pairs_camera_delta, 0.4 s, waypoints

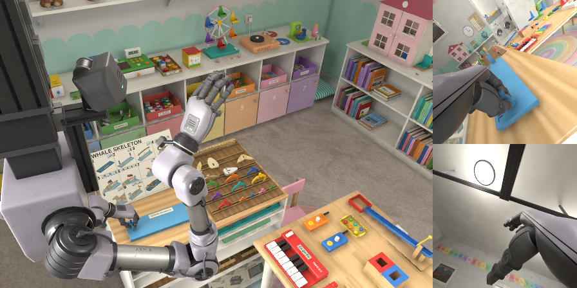R 3 -124 901, 63 -51 58, 1 -75 -66, 96, tips 15 -12 123, 26 105 124, 5 106 125, -16 106 122, -40 102 103. L -389 378 1636, 12 73 67, -93 32 -18, 1, tips 15 -38 124, 21 -54 125, 5 -53 125, -12 -43 55, -28 -40 51. Base. Camera 1388, 2 -77 -64

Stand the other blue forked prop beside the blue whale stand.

R: position x=+0 y=+0 z=+0 thumb thumb_x=+0 thumb_y=+0 thumb_z=+0 index index_x=+0 index_y=+0 index_z=+0 ring ring_x=+0 ring_y=+0 ring_z=+0 | L: position x=+0 y=+4 z=+2 rotation rx=-0.1 ry=-0.1 rz=+0.1 grip=-1 thumb thumb_x=+0 thumb_y=+0 thumb_z=+0 index index_x=+0 index_y=+0 index_z=+0 middle middle_x=+0 middle_y=+0 middle_z=+0 ring ring_x=+0 ring_y=+1 ring_z=+1 little little_x=+0 little_y=+0 little_z=+0
